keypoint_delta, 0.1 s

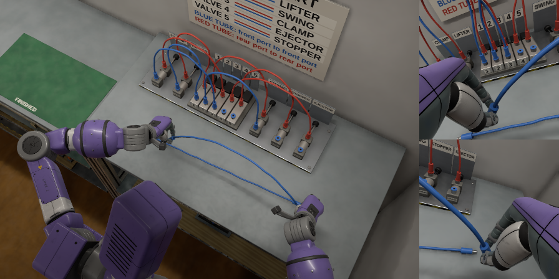R 247 1353 410, -14 97 20, 73 -3 68, 1, tips 12 36 125, 16 59 127, 6 45 63, -10 43 56. L -172 1351 666, 23 97 -3, -28 3 -96, 1, tips 13 -36 124, 16 -59 126, 7 -45 63, -10 -43 55. Base. Camera 1482, -3 90 44, 100 3 0

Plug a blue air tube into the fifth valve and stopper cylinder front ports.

R500498531479488529473488523t504520493i504479492m500500500r500500500 L517498521537488493534489484t504475490i504525489m500500500r500500500 B500500500
